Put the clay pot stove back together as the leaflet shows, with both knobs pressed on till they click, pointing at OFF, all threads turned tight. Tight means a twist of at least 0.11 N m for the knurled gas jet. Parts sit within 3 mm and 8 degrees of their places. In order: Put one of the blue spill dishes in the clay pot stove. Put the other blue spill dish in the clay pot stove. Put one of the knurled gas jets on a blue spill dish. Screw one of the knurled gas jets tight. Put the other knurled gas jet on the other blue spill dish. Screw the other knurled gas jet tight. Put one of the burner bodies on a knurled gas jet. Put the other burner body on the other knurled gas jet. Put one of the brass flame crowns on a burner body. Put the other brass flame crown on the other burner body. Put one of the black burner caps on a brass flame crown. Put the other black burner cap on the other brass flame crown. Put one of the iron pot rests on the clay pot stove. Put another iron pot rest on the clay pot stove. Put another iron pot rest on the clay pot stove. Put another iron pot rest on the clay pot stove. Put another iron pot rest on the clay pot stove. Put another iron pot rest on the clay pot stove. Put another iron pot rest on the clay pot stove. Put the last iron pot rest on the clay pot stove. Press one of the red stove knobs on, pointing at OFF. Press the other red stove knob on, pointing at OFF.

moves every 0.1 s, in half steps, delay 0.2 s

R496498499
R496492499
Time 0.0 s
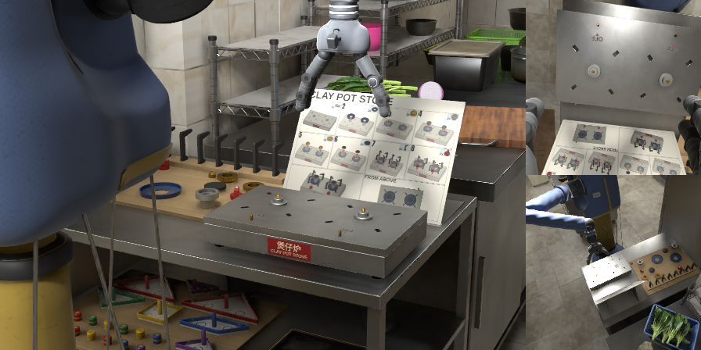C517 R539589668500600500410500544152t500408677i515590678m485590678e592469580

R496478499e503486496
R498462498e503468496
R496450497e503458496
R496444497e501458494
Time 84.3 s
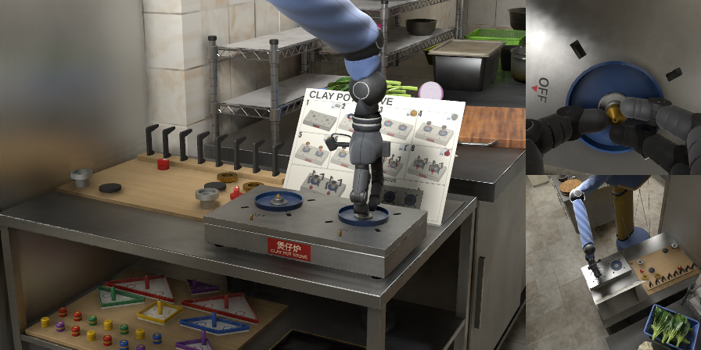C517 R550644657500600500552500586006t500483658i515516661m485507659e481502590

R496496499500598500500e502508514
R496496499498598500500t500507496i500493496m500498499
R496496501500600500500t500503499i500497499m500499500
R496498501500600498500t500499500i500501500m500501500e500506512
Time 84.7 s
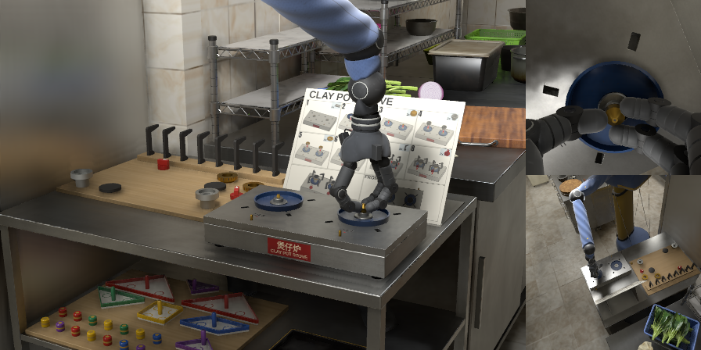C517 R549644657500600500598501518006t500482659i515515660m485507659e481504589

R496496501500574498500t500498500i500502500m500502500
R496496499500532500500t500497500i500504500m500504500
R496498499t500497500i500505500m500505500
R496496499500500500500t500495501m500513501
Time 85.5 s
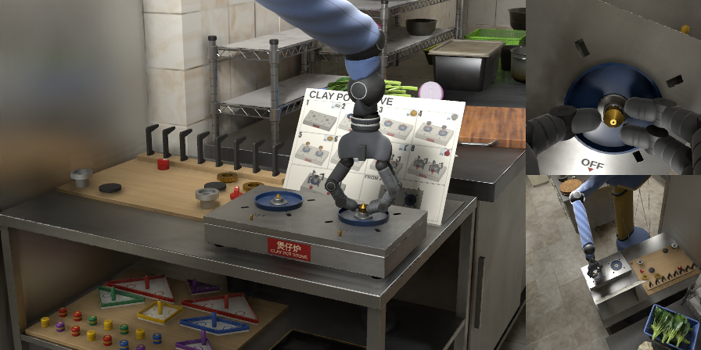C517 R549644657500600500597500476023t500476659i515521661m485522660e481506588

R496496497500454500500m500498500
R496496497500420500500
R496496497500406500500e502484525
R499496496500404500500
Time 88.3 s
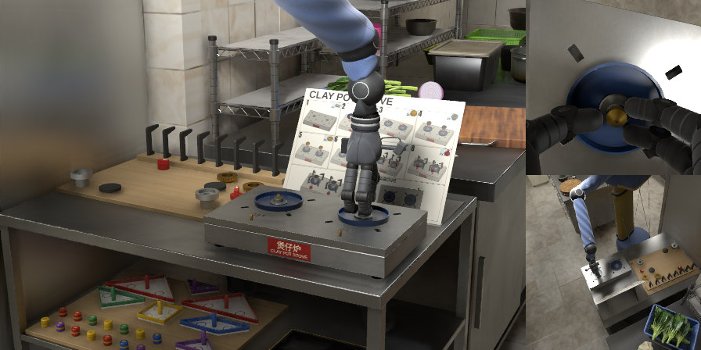C517 R549644658500600500479500402020t500478658i515520660m485520660e482497594

R494494497500404500500t500504500i500495500m500495500
R495496495500404500500t500504500i500501500m500495500
R497496495502408500500t500498500i500501500m500495500
R497496495500438500500m500495500
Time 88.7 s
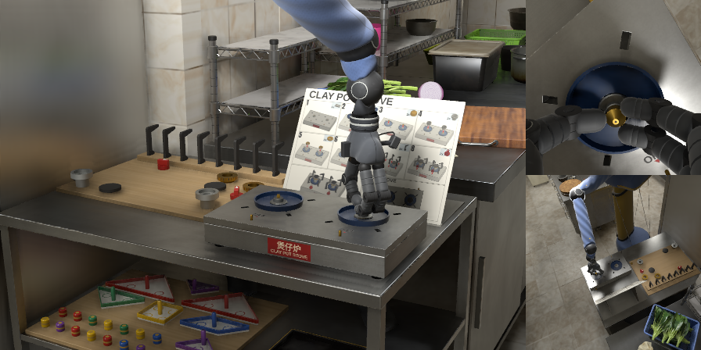C517 R549644658500600500557500418011t500482659i515517660m485514660e482496593

R499496496500476500500t500503498i500496499m500499499
Rt500509496i500492497m500496497
Rt500511495i500491496m500494496
R496496499500502500500t500508496i500493497m500496498
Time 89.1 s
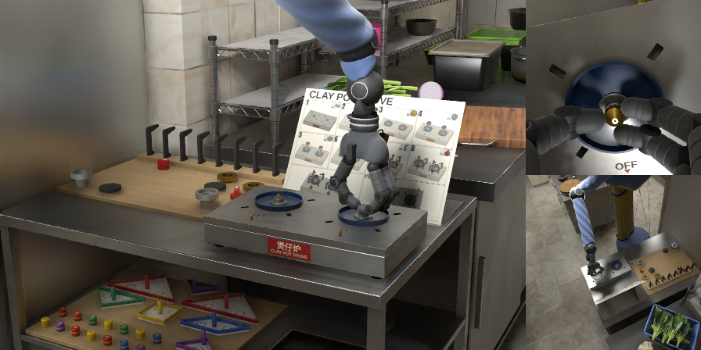C517 R549644658500600500572500430008t500482658i515516660m485511659e482496593

R498496500500532500500t500508496i500491496m500497498
R498498500500570500500i500491495
R498498502500592500500t500510495i500489495m500495498
R498498502500596500500t500511494i500488494m500494497
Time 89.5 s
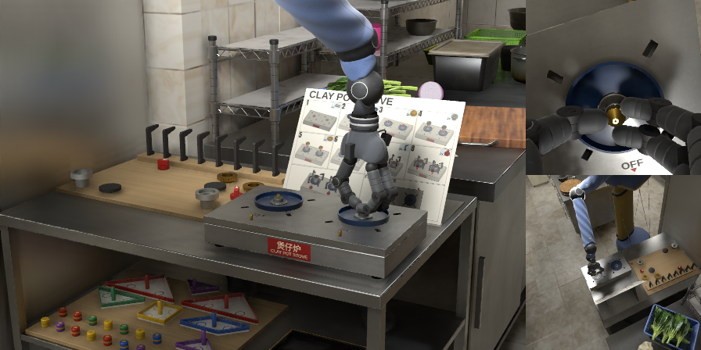C517 R549644658500600500552500415007t500483658i515516660m485510658e482496593

R498498500500594500500
R498498500500594500500t500511494i500487494
R500498500500596500500m500494498
R500498500500596498500
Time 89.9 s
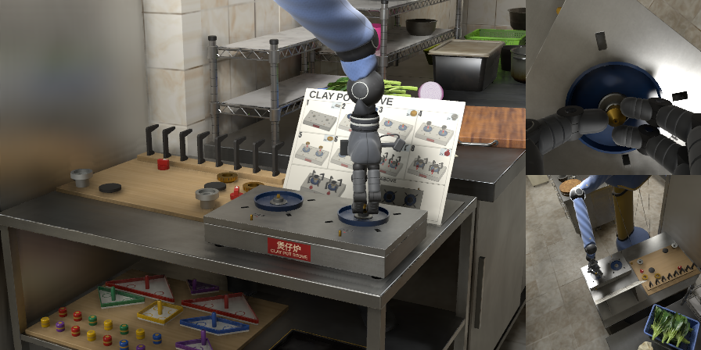C517 R549644658500600500483500401007t500483658i515516660m485510658e482496594

R500498500500594498500
R500498500500594500500
R500498500500596500500
R500498500500594500500
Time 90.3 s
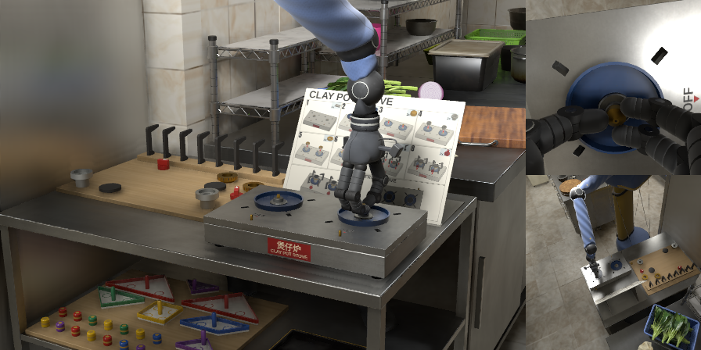C517 R550644658500600500422500437007t500484658i515516661m485510659e482496595

R498498498500594498500e498516512
R498498498500592498500e499522508
R498498498500594498500i500486492m500495498
R498498498500598500500t500512493i500485492m500494498
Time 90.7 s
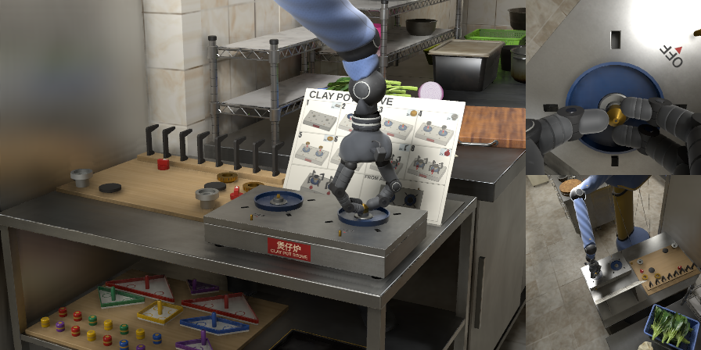C517 R550644658500600500401500489007t500484658i515516661m485509659e482497594

R498498498500590500500
R498498500500570498500
R498498500500562498500
R498498500500560500500
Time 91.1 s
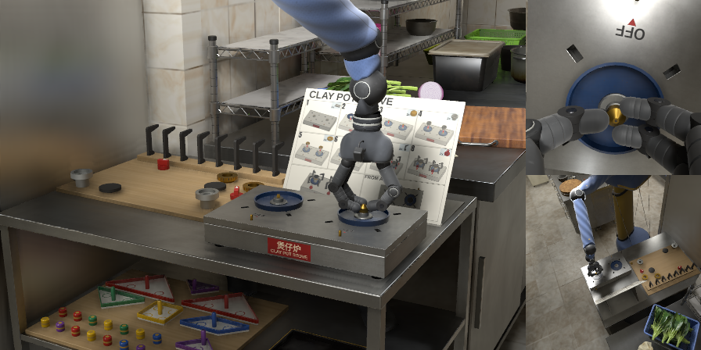C517 R550644658500600500413500550006t500484658i515515661m485510659e482499593

R500500500500546500500
R500500502500530498500e501508518
R498496500500486500500
hold
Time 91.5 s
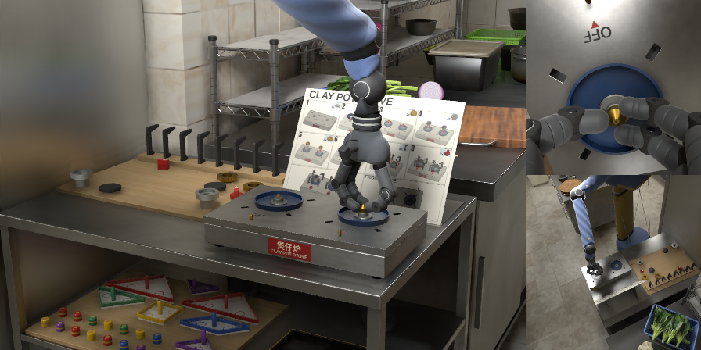C517 R550644657500600499435501576006t500484657i515514661m485512660e482499592

hold
hold
hold
R500500502502512500500t500511495i500487490m500491496e504490529
R499502504502526498500
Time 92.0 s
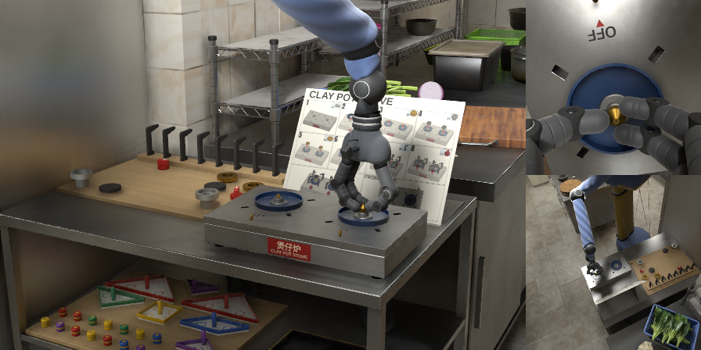C517 R550644657500600499428500569006t500485657i515515662m485512660e482500592

R499502504500532498500
R499502504500530500500e505494533
R501502504500518500500
R501502504500508500500
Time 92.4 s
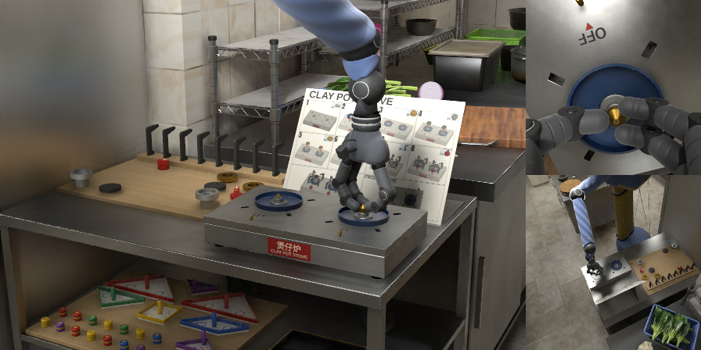C517 R550644657500600500443500582007t500484657i515514661m485513660e482498593

Rt500510496m500490497
hold
R501502504500498500500
R501502504500486500500
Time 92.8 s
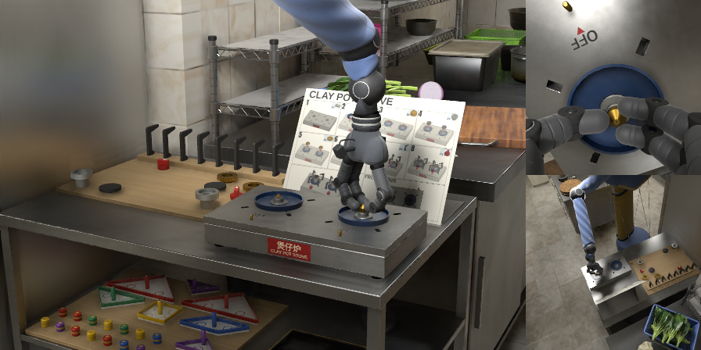C517 R550644657500600500445500584007t500484657i515514661m485514660e482497593

R501502504502474500500t500508497i500490493m500492498
R501502504502480500500t500503499i500496498m500498499
R499502504500492500500t500499500i500501500m500501500
Rt500498500i500502500m500503500
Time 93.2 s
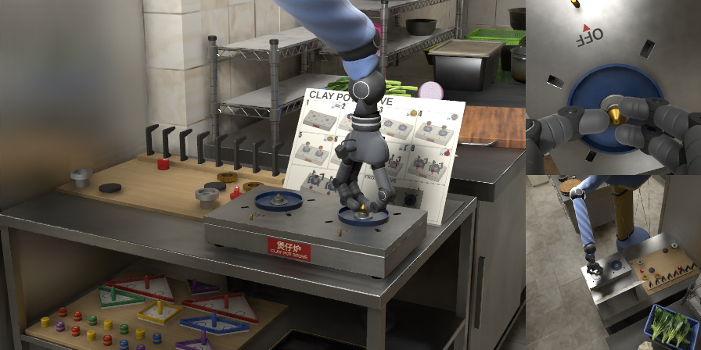C517 R550644657500600500435500576007t500484657i515515661m485512660e482497593

Rt500496500i500503500m500504500
Rt500495501i500505500m500506501
Rt500491502i500509499m500509500
Rt500492501i500509500m500507500
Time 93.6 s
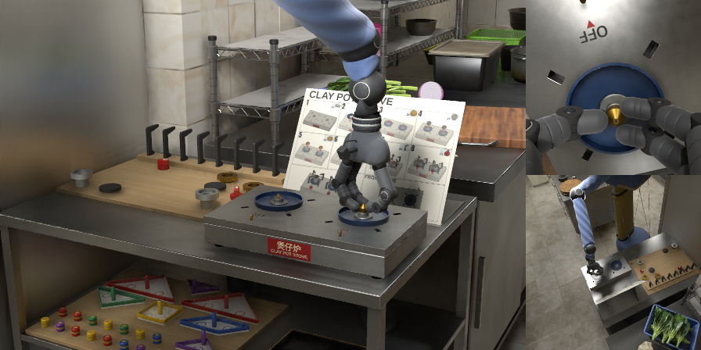C517 R550644658500600500435500576012t500481657i515517661m485515660e482497594

Rt500497501
Ri500501500
Ri500498500
hold
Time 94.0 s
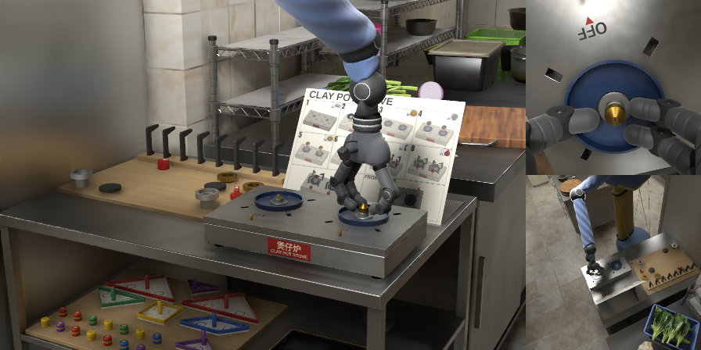C517 R551644658500600500435500576027t500474659i515525660m485523660e482497594

hold
R498474498
R496452499
R492450501500498500500t500502499i500498499m500498499
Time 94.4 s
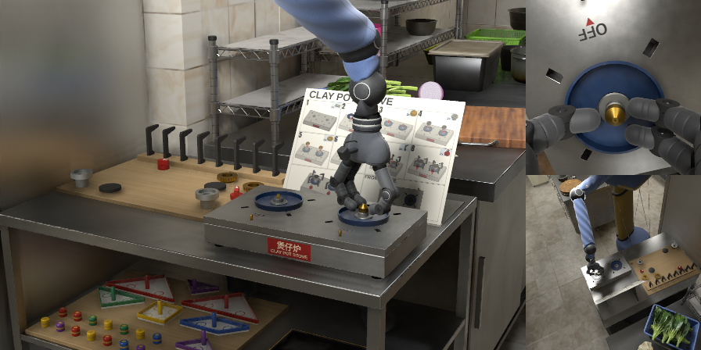C517 R551643658500600500434500576025t500475659i515523660m485523660e482497592

R483460505500496500500t500500499i500499500m500499500
R458478522500484500500t500502499i500498499m500498499
R431492540500470502500t500500501i500500501m500500501
R406498556500454502500i500501500
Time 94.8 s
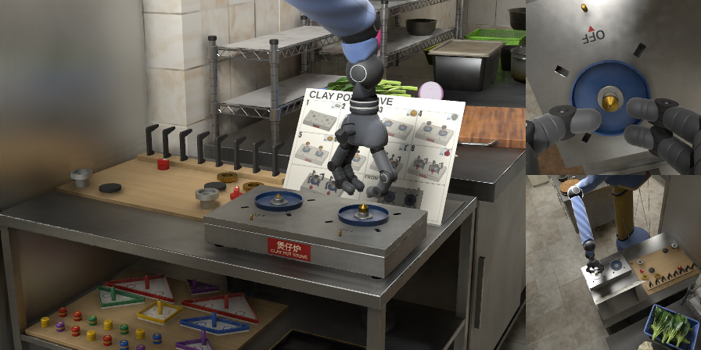C517 R546635660501600501430500572023t500476658i515522660m485522660e481496587

R393500564500440500500i500501500
R386498567500428500500
R384498567500420502500e503506533
R386498569500418502500m500500499e504508539
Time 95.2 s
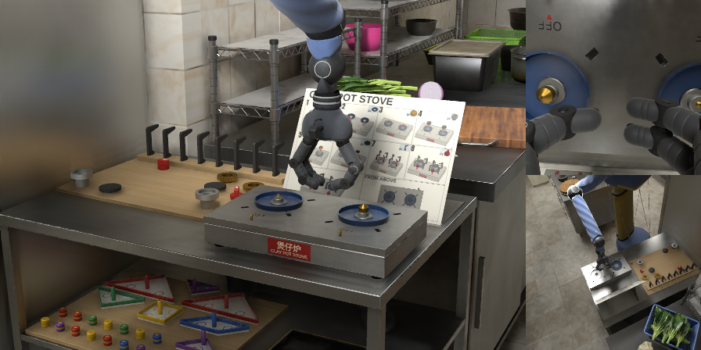C517 R525635674501600500407501536024t500476659i515522660m485522661e481495588

R388500567500416502500e503506545
R388502567500418502500
R388502567502422502500t500500499
R388510565502430502500
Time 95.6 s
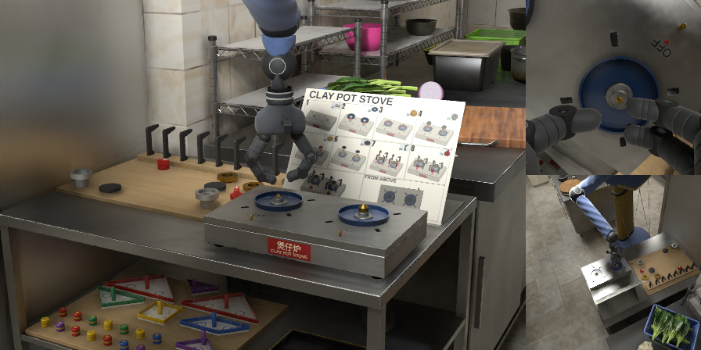C517 R498636691501600500406501467024t500476659i515522660m485522660e482496596

R395524560500440502500
R415542549500456502500
R433556538500472502500
R458560522502484500500
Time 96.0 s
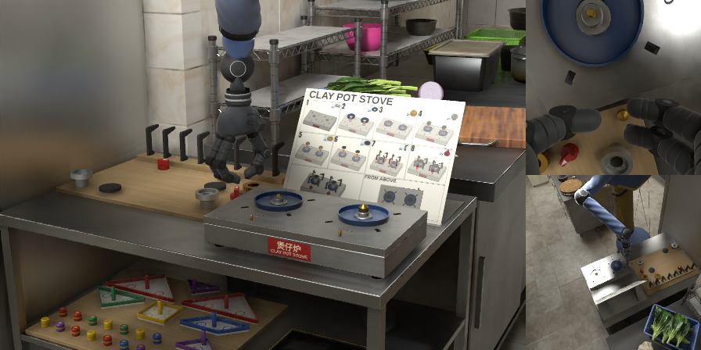C517 R477643703500600499426500432023t500476658i515522660m485522660e482497610

R478554511502492500500
R489540502
R496526497
R499512496
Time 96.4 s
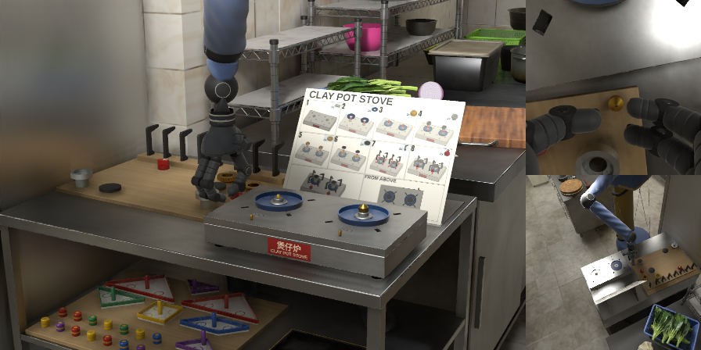C517 R473655706500600499430499428023t500476658i515522660m485522660e481501620

hold
R498496500
hold
hold
hold
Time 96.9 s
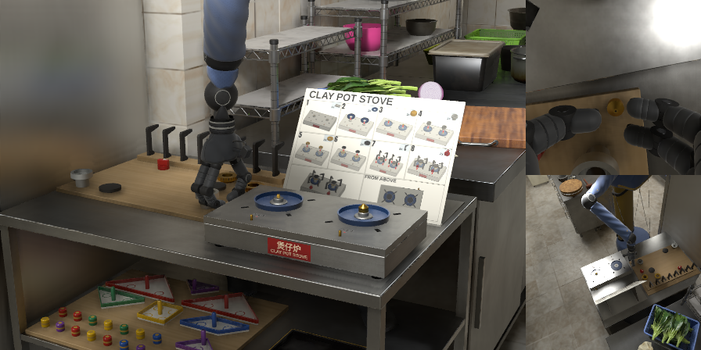C517 R473656706500600500430500429023t500476658i515522660m485522660e481501621

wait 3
R498500498
R500504498
R498506498
R499506496e499498516
R499506496e498498514
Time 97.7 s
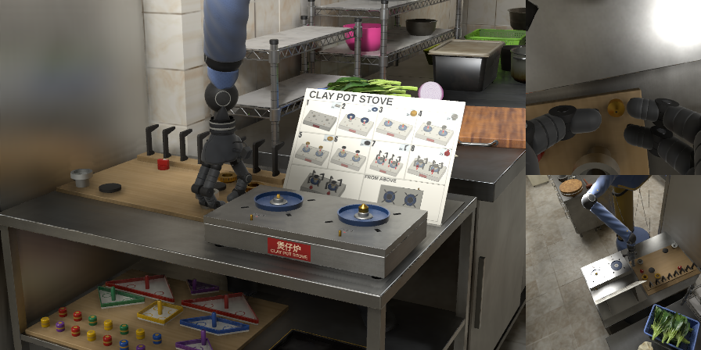C517 R473657706500600500430500429023t500476658i515522660m485522660e481502622

R500504498
R499506496
R498508498
R498506498
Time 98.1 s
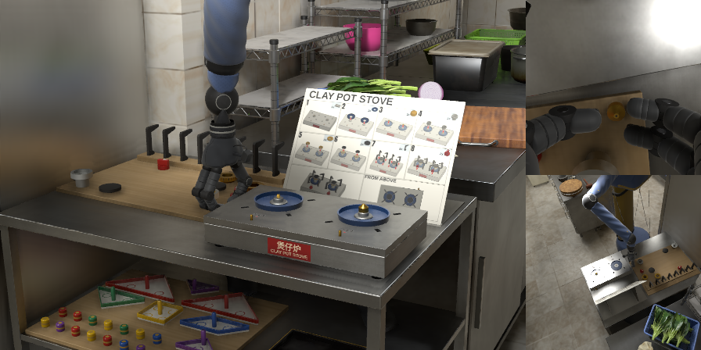C517 R473659706500600500430500429023t500476658i515522660m485522660e481501623

R498506500
R498506500
R496506499
R496506497
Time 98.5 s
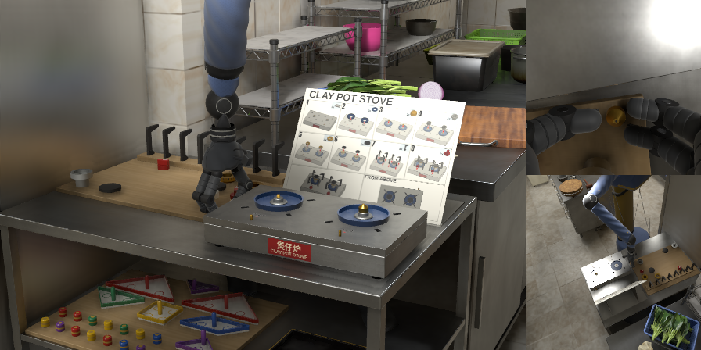C517 R474661706500600500430500429023t500476658i515522660m485522660e481502625

R498506498
R498504498
R498496498
Rt500500501i500499501m500500501
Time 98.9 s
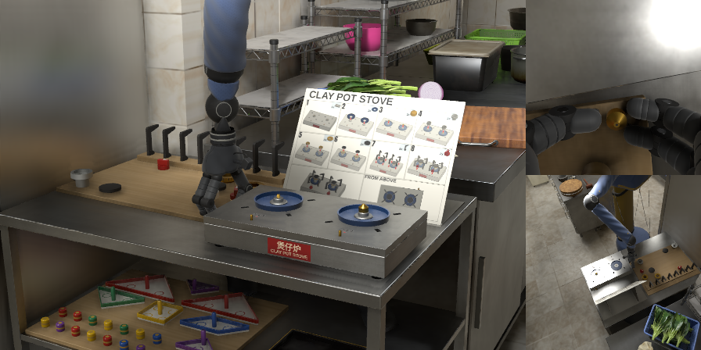C517 R473663706500600500430500429023t500476658i515523660m485522660e481503625

hold
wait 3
Rt500503500i500496500m500496500
Rt500505500i500495500m500495500
Ri500495500m500495500
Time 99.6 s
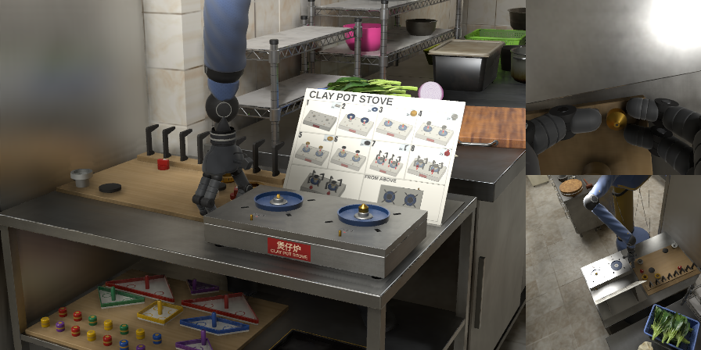C517 R473663706500600500430500429022t500477659i515522660m485522660e481502625

Rt500504500i500495500m500495500
R498498498t500503500i500495500m500495500
Rt500503500i500495500m500495500
Rt500498500i500495500m500500499
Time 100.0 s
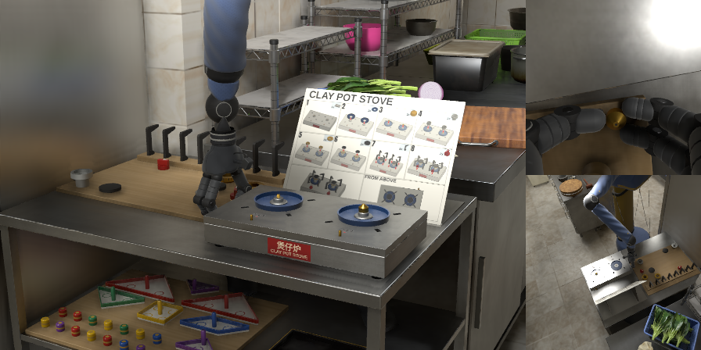C517 R473663706500600500430500429012t500481659i515516660m485517661e481502625

Ri500494499
Ri500494499
Rt500502500i500499500m500499500
Rt500504498i500500499m500497499
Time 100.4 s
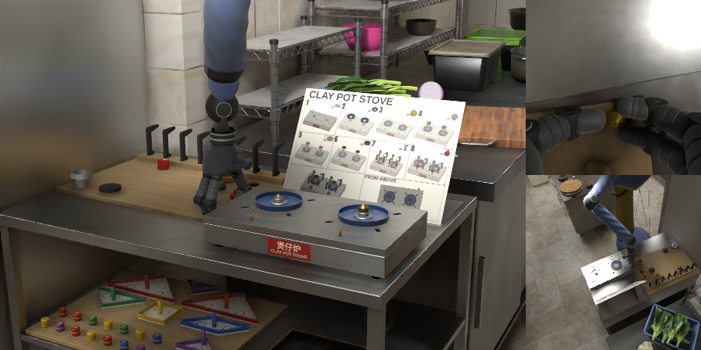C517 R473663706500600500430500429011t500480659i515512660m485517660e481503625

Rt500506498i500499499m500496499
Ri500498498m500496498
Rt500505498m500495498
Rt500504499
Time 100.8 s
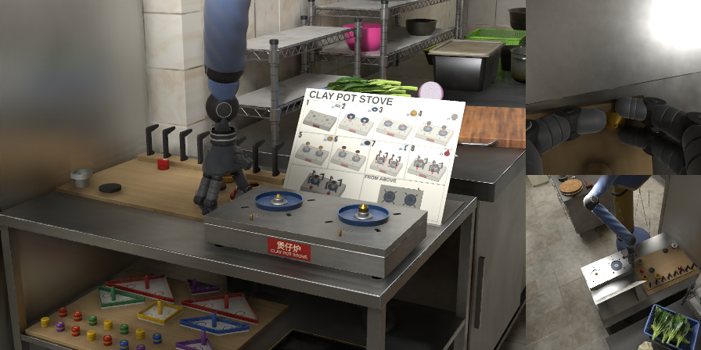C517 R474663706500600500430500429009t500482658i515511660m485516660e481503625

Rt500503499i500499500m500496499
hold
hold
R498486498
R498468498
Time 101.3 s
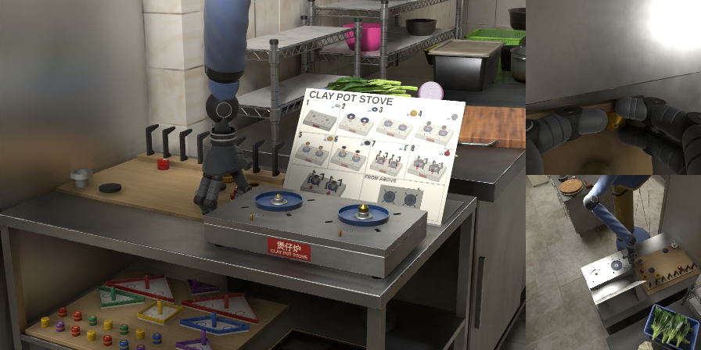C517 R473663706500600500430500429009t500482658i515511660m485516660e481502625

R501444496500496500500
R507426493500488500500
R521420483500474500500
R530426476500460500500i500498499m500495497
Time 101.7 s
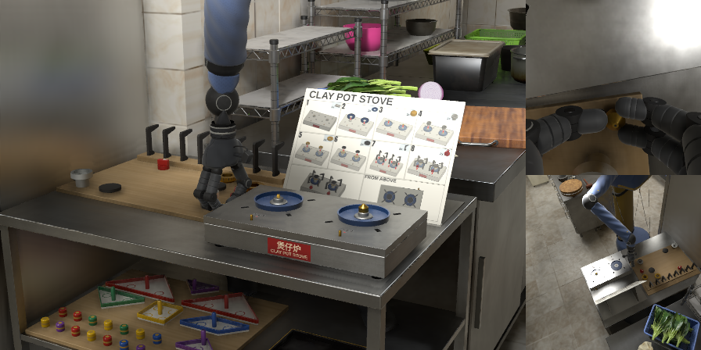C517 R474655705500600500432500427009t500482658i515511660m485516660e482500618

R539440472500440500500t500504498i500497499
R543454468500424500500
R543466468500418500500t500505498m500494497
R540476468498416500500
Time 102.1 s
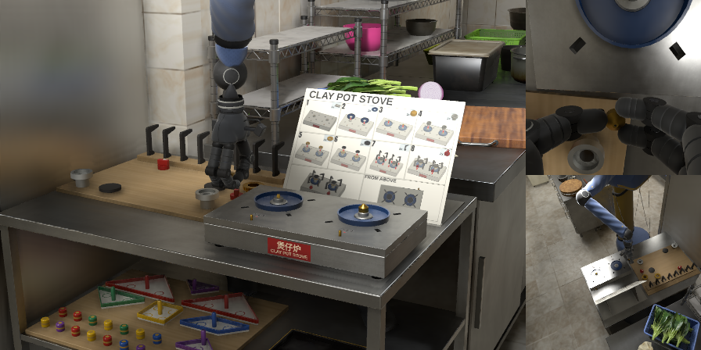C517 R481641700500600501463501407008t500482658i515511660m485516660e482497606

R539480470498416500500
R539484470500416500500
R541488468500416500500
R542490466500418500500e497502479
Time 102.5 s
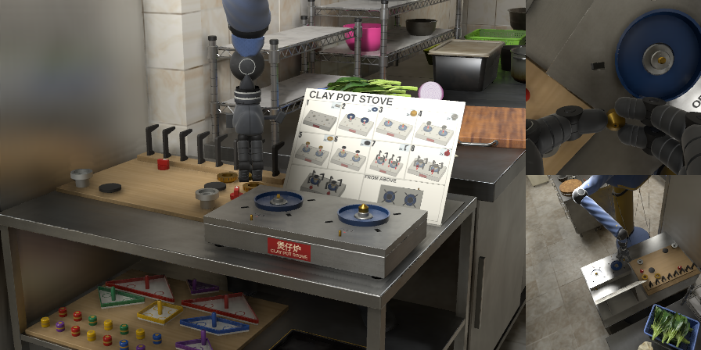C517 R492636693500600500532500405008t500483658i515511660m485516660e482495599

R542496466500424500500e497504483
R541504468500436500500e498504489
R530514476500456498500
R519522483500476498500
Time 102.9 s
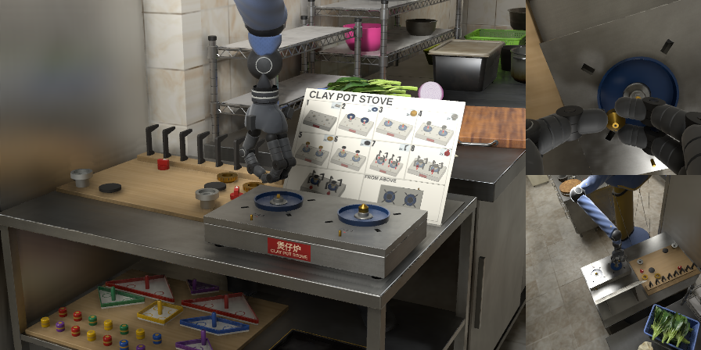C517 R500636687499600500574500433008t500483658i515511660m485516660e482495594

R506522491500490500500
R501516496t500503499
R498508498i500499500
hold
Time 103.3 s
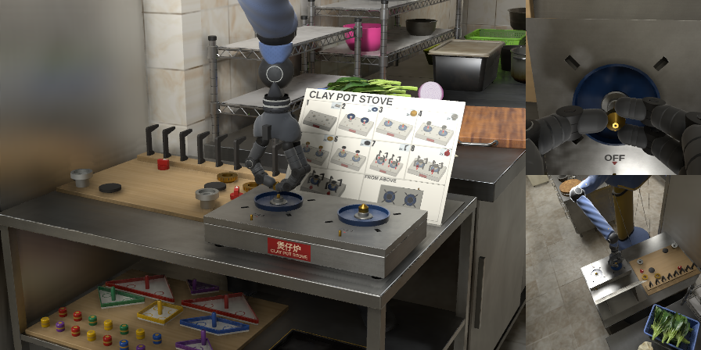C517 R504641684500600499584500446008t500483658i515511660m485516660e482495595

hold
hold
R498498500
hold
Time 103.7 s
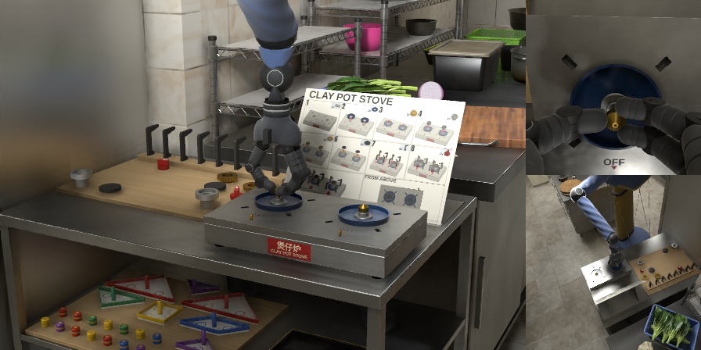C517 R504642684500600500584500446008t500482659i515511660m485516660e482495595

R498500500
R498502498
R498504498
R498504498
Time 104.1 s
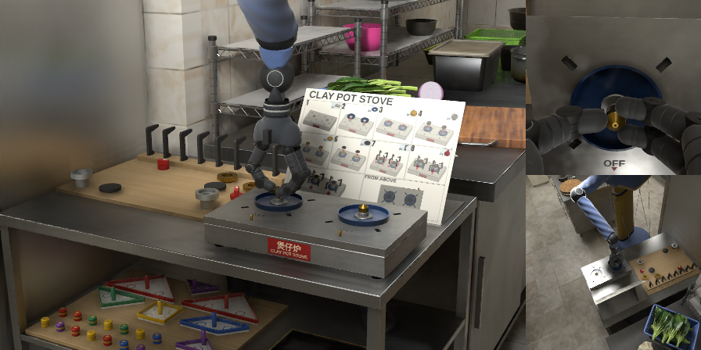C517 R504642684500600500584500446008t500482659i515511660m485516660e482496596

R498502498
R498496498i500498499
Rm500494497
hold
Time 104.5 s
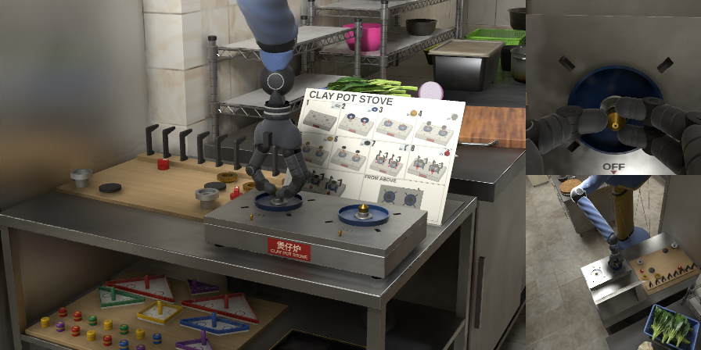C517 R505643684500600500584500446008t500483658i515511660m485515660e482496596

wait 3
R498496500500540500500
R498496500500580498500t500504498i500497499m500493496
R498496500500596498500t500505498
R498496498500596500500
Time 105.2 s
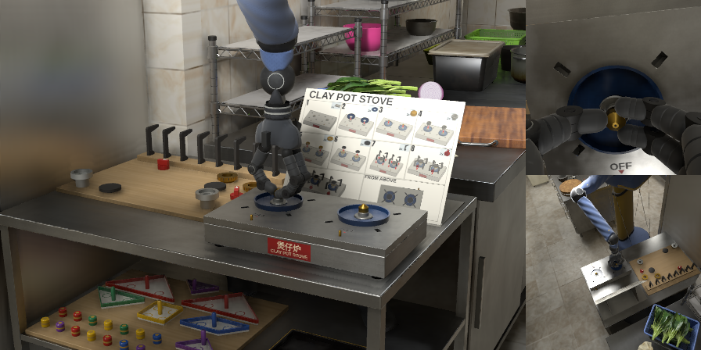C517 R505643684500600500558500419008t500483658i515511660m485516660e482496596

R498496498500596500500t500506497i500496498m500492495
R498496498500596498500m500491495
R498496498500598498500t500507497
R498496498500598500500
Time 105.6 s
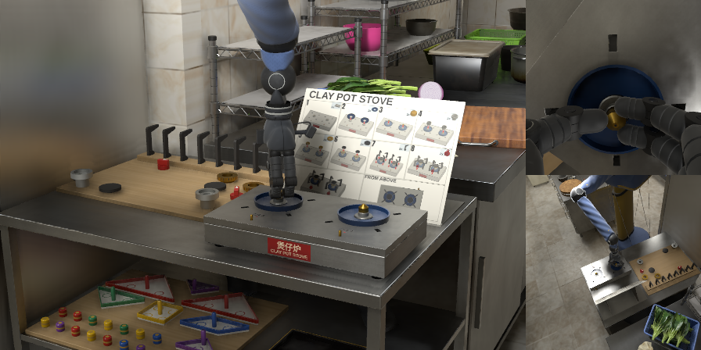C517 R505643684500600500498500400007t500483658i515510660m485515660e482495596

R498496498500596500500e499508508
R498496498500596500500
R498496498500596498500
R496496497500596498500
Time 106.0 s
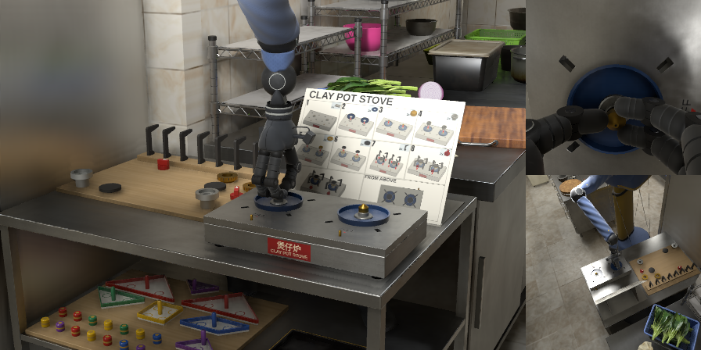C517 R506643684500600500432500427007t500483658i515510660m485516660e482496595

R496496497500596500500
R496496497500598500500
R496496499500598500500e498508510
R496496499500596500500
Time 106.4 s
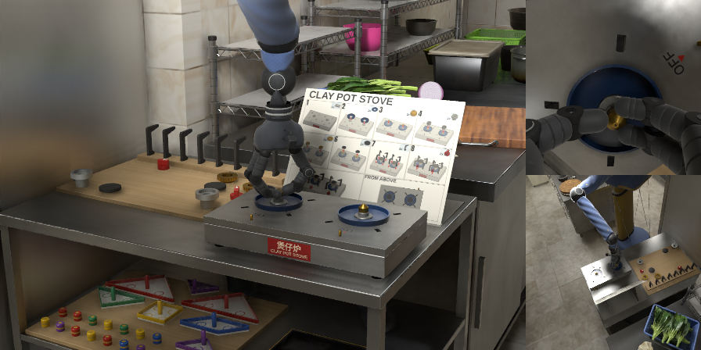C517 R505643683500600500400500500007t500483658i515510660m485515660e482495595

R496496499500596500500
R496496499500596500500
R496496499500596500500
R496496499500598500500e498508510
